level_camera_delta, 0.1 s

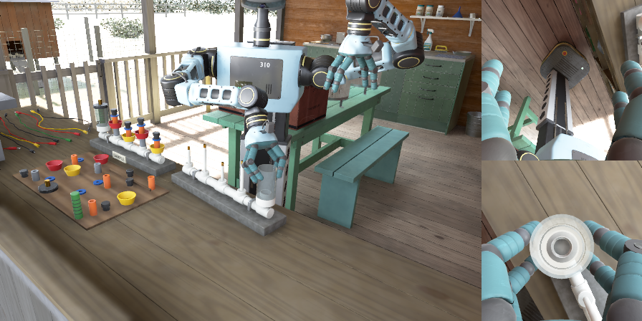R 82 432 888, 19 82 -54, -94 0 -34, 36, tips 19 -26 130, 19 26 130, -19 28 131, -19 -28 131. L 311 210 1019, 0 100 0, -93 0 -38, 112, tips 19 66 131, 19 -66 131, -19 -66 131, -19 66 131. Base. Camera 1465, 1 40 92, 100 -3 0

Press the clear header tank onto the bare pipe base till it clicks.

R500511497501500500485t499523493i502464482m502460479r502539481 L500501499500500500500 B500500500
